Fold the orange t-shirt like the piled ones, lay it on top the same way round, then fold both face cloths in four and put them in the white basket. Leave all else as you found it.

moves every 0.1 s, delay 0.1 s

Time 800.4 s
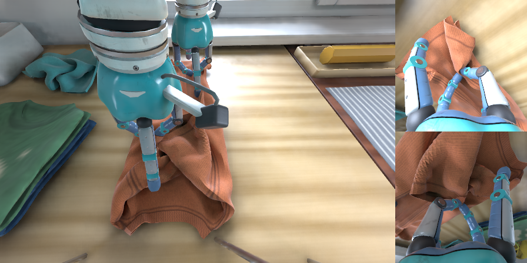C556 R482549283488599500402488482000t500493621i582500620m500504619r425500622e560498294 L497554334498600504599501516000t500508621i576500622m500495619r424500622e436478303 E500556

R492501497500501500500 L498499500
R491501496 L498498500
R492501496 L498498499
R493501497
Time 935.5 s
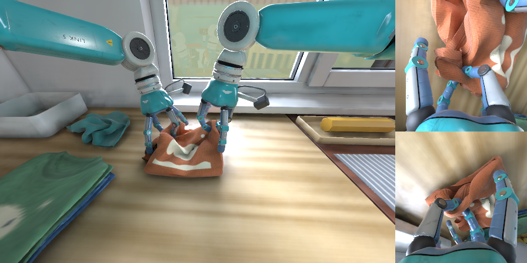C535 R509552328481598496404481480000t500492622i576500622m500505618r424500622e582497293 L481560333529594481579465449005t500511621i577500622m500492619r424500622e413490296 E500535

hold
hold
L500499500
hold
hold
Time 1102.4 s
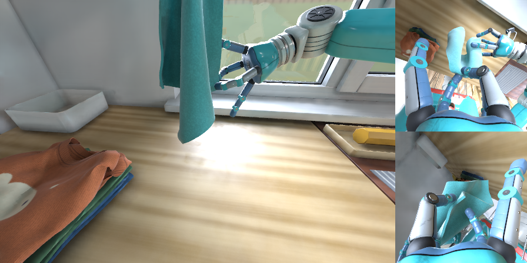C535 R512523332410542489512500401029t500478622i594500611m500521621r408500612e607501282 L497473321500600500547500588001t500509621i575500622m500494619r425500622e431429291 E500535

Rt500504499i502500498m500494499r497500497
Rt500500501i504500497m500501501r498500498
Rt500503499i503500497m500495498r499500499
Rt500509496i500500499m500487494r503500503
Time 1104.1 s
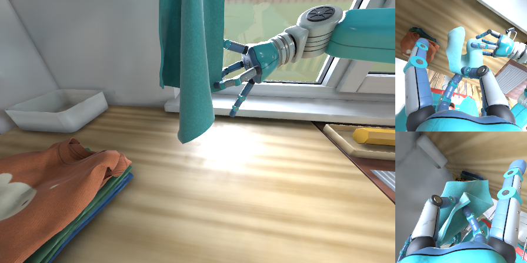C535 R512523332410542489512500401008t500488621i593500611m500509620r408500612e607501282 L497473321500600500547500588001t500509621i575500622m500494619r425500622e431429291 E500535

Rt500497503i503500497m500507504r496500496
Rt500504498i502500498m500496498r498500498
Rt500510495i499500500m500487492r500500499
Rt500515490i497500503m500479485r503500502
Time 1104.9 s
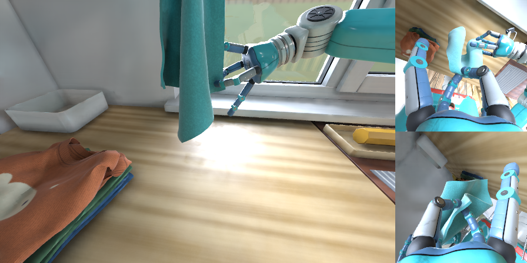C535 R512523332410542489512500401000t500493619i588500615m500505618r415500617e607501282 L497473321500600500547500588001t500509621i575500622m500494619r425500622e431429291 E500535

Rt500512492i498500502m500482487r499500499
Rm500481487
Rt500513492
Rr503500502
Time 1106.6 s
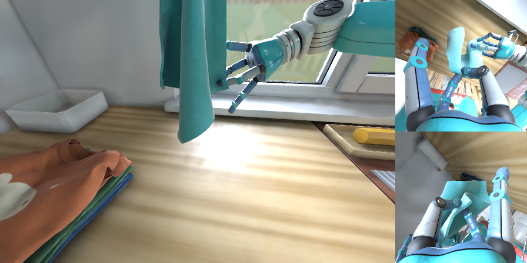C535 R514523332412546493509503400000t500492620i580500620m500505619r417500619e610498281 L497473321501600500547500589001t500509621i575500622m500494619r425500622e431429291 E500535

R515492495506506491500 L499500502500499498500
R515491495506506491500e519474494 L499501502500499498500
R515491495505507491500 L499501503500499498500
R516491495502506490500 L499501503500499498500
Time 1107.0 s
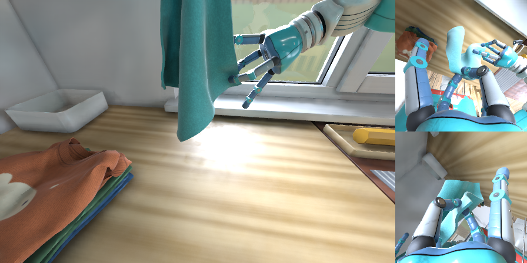C535 R520520330418557505501510401000t500492620i580500620m500505619r417500619e618489279 L497474322504600500545499589001t500509621i575500622m500494619r425500622e430430292 E500535

R516491496498505489500 L500502503500499498500
R516490496496504489500 L500502503500499497500
R516490496495504489500 L499502504
R516490496495504489500 L499503503499499498500
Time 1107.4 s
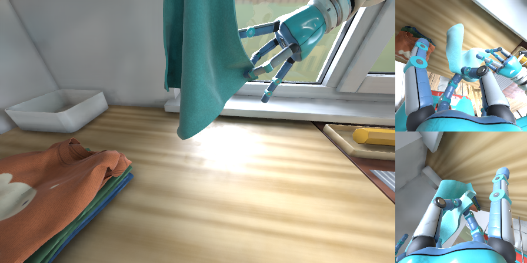C535 R527517329428569511494510401000t500493620i580500620m500505619r417500619e622479277 L496475324507600499544498590001t500509621i575500622m500494619r425500622e428432292 E500535

R515490496494504489500 L500504503499499498500
R514491497494504488500 L500505504500500497500
R513490497495504488500 L500505504500500497500
R512490497496504489500 L500504503500499498500
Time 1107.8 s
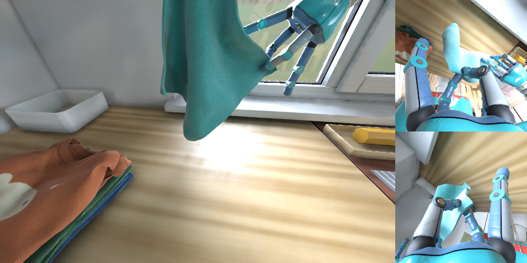C535 R534514327442581509488502401000t500493620i580500620m500505619r417500619e622471278 L496478326511599498543497590001t500509621i575500622m500494619r425500622e427434293 E500535

R511491498496505489500 L500505502500499498500
R511491498496505488500 L499506502500499498500
R509490498497504488500e492482505 L499507503500499497500
R509490498497504488500 L500507503500499497500
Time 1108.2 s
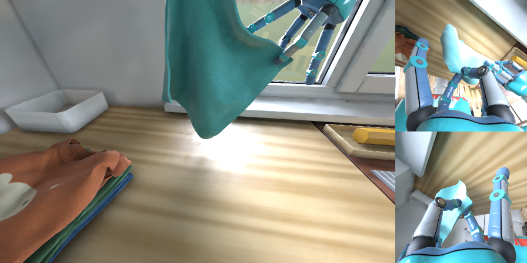C535 R540510326457590507481498402000t500493620i580500620m500505619r417500619e621464279 L496480328514599498542496591001t500509621i575500622m500494619r425500622e426436294 E500535

R509490498497505488500 L500508502499500498500
R508491499497505488500 L500508502499500498500
R507491499497504488500 L500509502500499497500
R505491499497504488500 L499510503500499497500
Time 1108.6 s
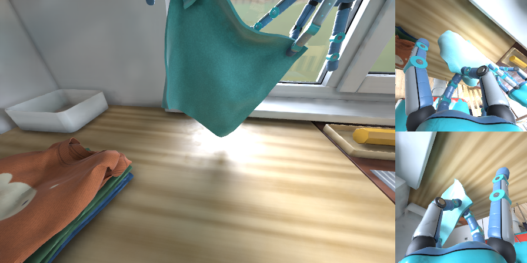C535 R544507326474596505474498403000t500493620i580500620m500504619r417500619e617458281 L496484330517598497541495591001t500509621i575500622m500494619r425500622e425439295 E500535

R504491499497505488500 L499511503t500487492
R504492500498504488500 L499511503500500498500
R503492499499503488500 L500513502500499498500
R503492499499503487500 L500514502
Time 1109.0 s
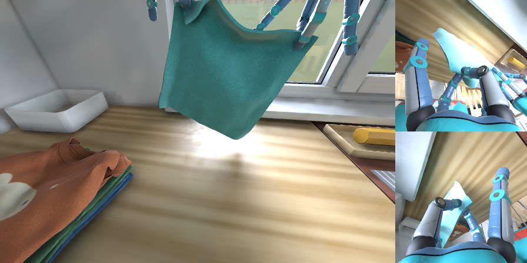C535 R546503326491600501468498405000t500493620i580500620m500504619r417500619e611453285 L496490331521598497540494591001t500509621i575500622m500494619r425500622e423442296 E500535

R502493499498504487500 L500515502500499499500e499506502
R501494500499503489500 L500514502e498505501
R501495500499502491500 L499511501500500499500
R501495500499502493500 L499509500500500499500
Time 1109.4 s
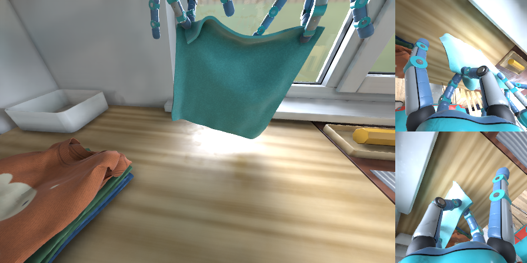C535 R548501326509600499463503407000t500493620i580500620m500504619r417500619e604449288 L496497333523597497539494592001t500509621i575500622m500494619r425500622e422445297 E500535

R500496499500502495500 L500507500
R500497499500501497500 L500503500
hold
R500499499
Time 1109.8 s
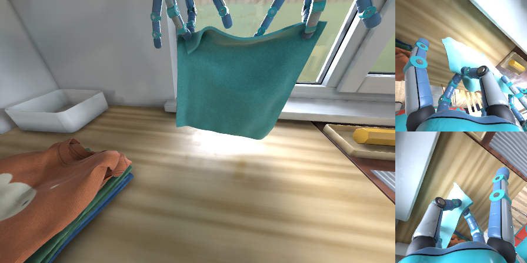C535 R548500326517598498461505408000t500493620i580500620m500504619r417500619e601448289 L496500333524597497539493592001t500509621i575500622m500494619r425500622e421447298 E500535

hold
hold
hold
hold
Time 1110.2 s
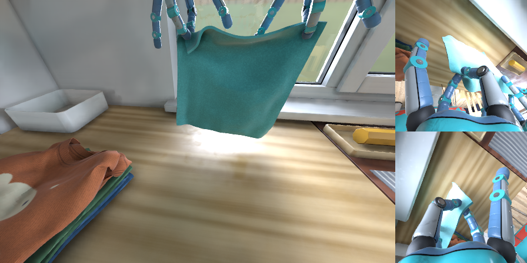C535 R548500326517598498461505408000t500493620i580500620m500504619r417500619e601448289 L496500333524597497539493592001t500509621i575500622m500494619r425500622e421447298 E500535

hold
hold
hold
hold
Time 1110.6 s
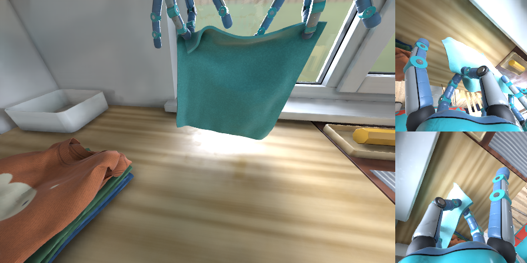C535 R548500326517598498461504408000t500493620i581500620m500504619r417500619e601448289 L496500333524597497539493592001t500509621i575500622m500494619r425500622e421447298 E500535

hold
hold
hold
hold
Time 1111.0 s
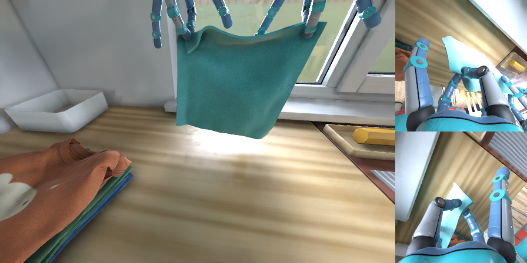C535 R548500326517598498461504408000t500493620i581500620m500504619r417500619e601448289 L496500333524597497539493592001t500509621i575500622m500494619r425500622e421447298 E500535

hold
hold
hold
hold
hold
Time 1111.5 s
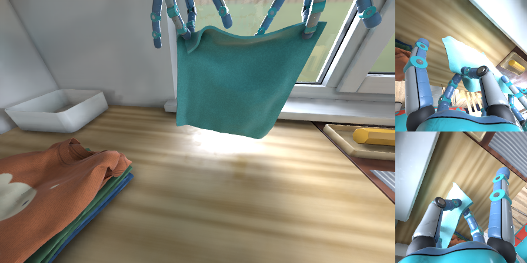C535 R548500326517598498461504408000t500493620i581500620m500504619r417500619e601448289 L496500333524597497539493592001t500509621i575500622m500494619r425500622e421447298 E500535

hold
hold
hold
hold
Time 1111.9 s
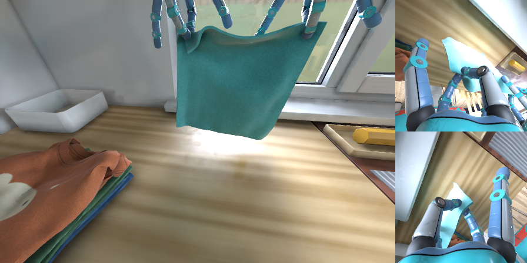C535 R548500326517598498461504408000t500493620i581500620m500504619r417500619e601448289 L496500333524597497539493592001t500509621i575500622m500494619r425500622e421447298 E500535

hold
hold
hold
hold
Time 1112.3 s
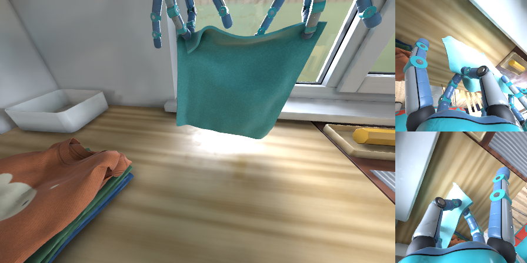C535 R548500326517598498461504408000t500493620i581500620m500504619r417500619e601448289 L496500333524597497539493592001t500509621i575500622m500494619r425500622e421447298 E500535

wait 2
R502502501500500501500 L502502501
R504505503 L504505503500500502500
R506509504501500502500 L506509505500500503500
R506511504501500503500 L506511505500500503500
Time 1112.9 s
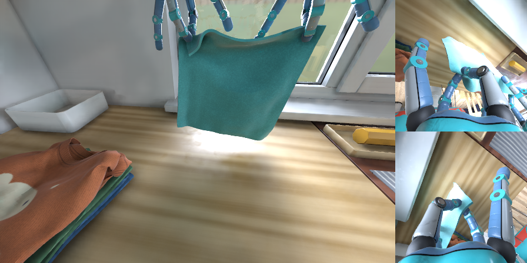C535 R549502327516599497461504408000t500493620i581500620m500504619r417500619e601449289 L497502334523597497539494592001t500509621i575500622m500494619r425500622e423448298 E500535

R505514501500500503500e507506498 L505515502499500504500
R502516499499500504500 L503517499499499505500
R500517493497500504500 L500518493498499504500
R499517489496500503500 L499517488497500504500
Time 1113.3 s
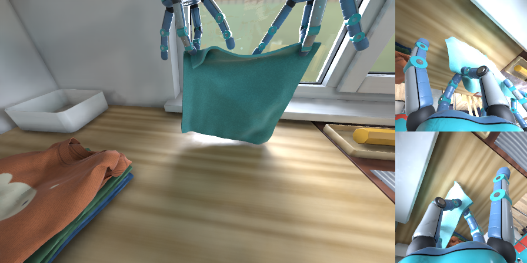C535 R551508328512599497461502408000t500493620i581500620m500504619r417500619e604452289 L499508335517599496539497592001t500509621i575500622m500494619r425500622e429451299 E500535

R499517486496500502500 L498517486497501504500
R499516484497500502500 L498515485497500503500
R498515484497501502500 L498515484496500502500
R498514484497501502500 L498514484496500502500
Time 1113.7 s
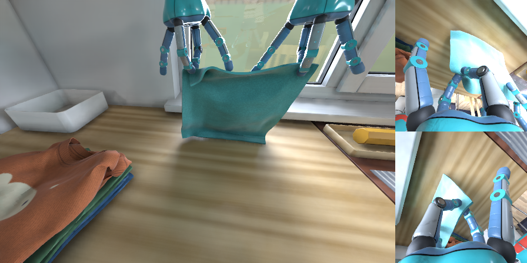C535 R550516323508599492461496408000t500493620i581500620m500504619r417500619e607457288 L498516330511599491539504592001t500508621i575500622m500494619r425500622e429454300 E500535

R498513484496500502500 L498514484497500502500
R498513483496500502500 L498513483497500502500
R498513482497500502500 L498513482497500502500
R498513482497500501500 L498513482497500502500
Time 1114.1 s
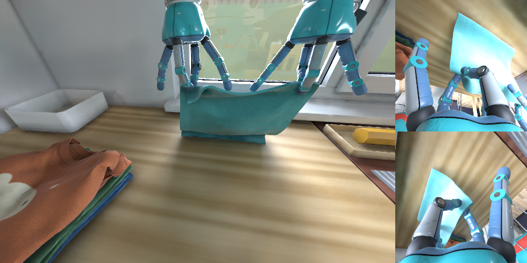C535 R549523316505599487461490409000t500493620i581500620m500504619r417500619e609461288 L497523323508599486539510592001t500508621i575500622m500494619r425500622e428457300 E500535

R498513482497500501500e503505499 L498513482497500502500
R498513482497500502500 L498513483497501502500
R498512483498500502500 L498513483497501502500
R498513483498500501500 L498513482
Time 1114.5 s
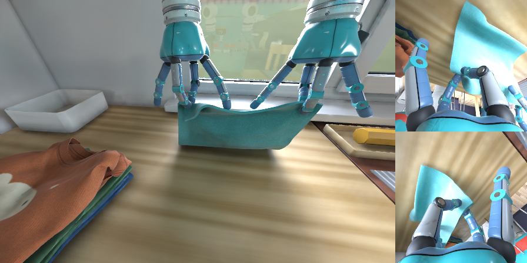C535 R548529308503598482461485409000t500493620i581500620m500504619r417500619e611464287 L496529316505598482539515591001t500508621i575500622m500494619r425500622e428459300 E500535

R498513483498501501500 L498513482498500501500
R498513483498500501500 L497512483498500502500
R498513483498500501500 L498513483498500502500
R498513482498500501500 L498513482498500501500
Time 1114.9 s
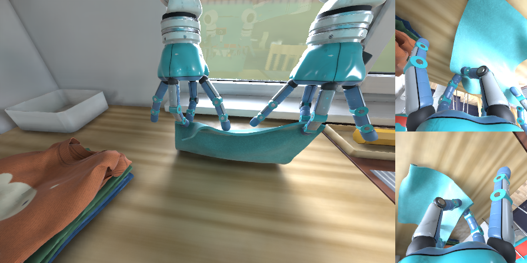C535 R547535301501598480461482410000t500493620i582500620m500504619r417500619e612467286 L495535309503598479539519590001t500508621i575500622m500494620r425500622e427462301 E500535

R498512482498500501500 L498512482498500501500
R498512482498500501500 L498512483498500501500
R498511482498501501500 L498512482498501501500
R498512481498500501500 L497512481
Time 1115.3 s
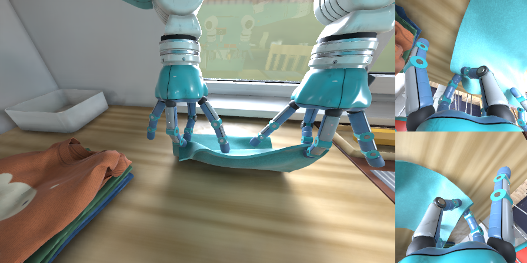C535 R546542294500597477461478410000t500493620i582500620m500504619r417500619e613471285 L494542302501597476539522590001t500508621i575500622m500494620r425500622e427465301 E500535

R497511481499500501500 L497511481499500501500
R497511481499500501500e502506499 L498511482499500502500
R498511481499500501500e501506499 L498511481499500502500
R498510482499501501500 L498510481499500501500
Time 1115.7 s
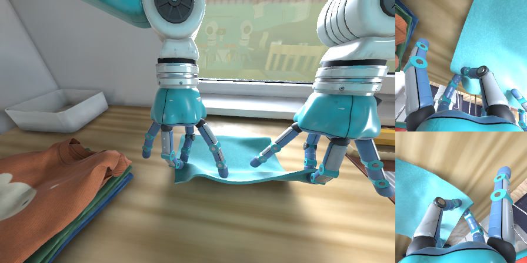C535 R545547286498597475461476411000t500493620i582500619m500504619r417500619e614475285 L493547294499597474539524589001t500508621i575500622m500494620r425500622e427468301 E500535

R498509483499501501500 L498509483499500501500
R498507485499500501500 L498508485
R499505488 L499505488499501501500
R499503491 L499503492
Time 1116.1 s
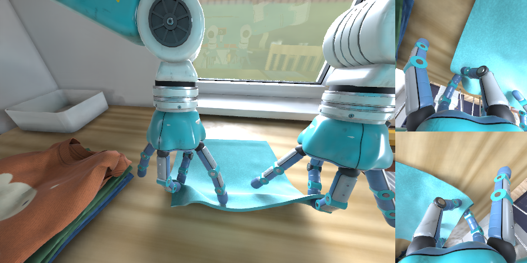C535 R544552279497596473461474412000t500493620i582500619m500504619r417500619e614479284 L492552287497596473538526589001t500508621i575500622m500494620r425500622e428470301 E500535

R499501495500500501500 L499501495
hold
hold
hold
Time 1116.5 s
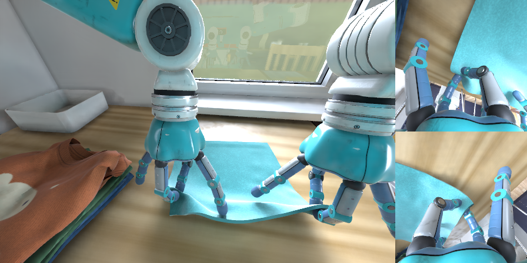C535 R543553277496596473461474412000t500493620i582500619m500504619r417500619e614480284 L492553284496596472539527588001t500508621i575500622m500494620r425500622e428471301 E500535

R500497501 L500497501501499500500
R500495503501500499500 L500496503502498500500e502494500
R500492505503500499500 L500494504503498501500
R500491507504501499500 L500493505504497501500
R501490508504501499500 L500493506504497500500
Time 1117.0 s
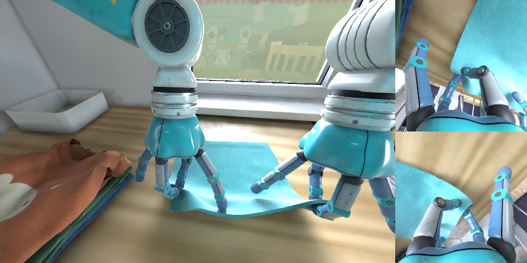C535 R543552278497597475461475411000t500493620i582500619m500504619r417500619e614479284 L492552286497597475537525590001t500508621i575500622m500494620r425500622e429469301 E500535

R501489509504500499500 L500492508505496500500
R500489511505500499500 L501492508505496500500
R500490511505501499500 L501492508505496500500
R501491511504501499500 L500493509505496501500
